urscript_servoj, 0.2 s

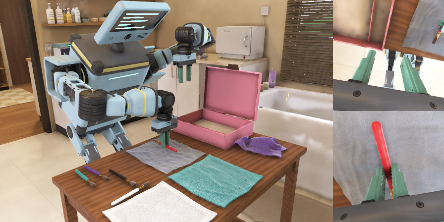R joints 116 15 -95 101 -98 85 -90, 452 -6 763, 0 0 -100, -5 -100 0, 12. L joints 156 49 -95 123 119 -96 74, 387 199 1011, -1 0 -100, -2 -100 0, 44. Torso joints 316. Base. Camera 1265 -785 1287, -68 66 -31, 70 71 -3
servoj([2.0205, 0.2589, -1.6601, 1.7580, -1.7109, 1.4783, -1.5768]) # right
rq_move(226) # right
servoj([2.7165, 0.8618, -1.6503, 2.1513, 2.0826, -1.6676, 1.2835]) # left
rq_move(153) # left
set_torso([0.316])
set_base([0.000, 0.000, 0.0000])

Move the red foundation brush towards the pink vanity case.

servoj([1.9883, 0.2443, -1.6823, 1.7354, -1.7474, 1.4502, -1.5777]) # right
rq_move(238) # right
set_base([0.000, 0.000, 0.0002])
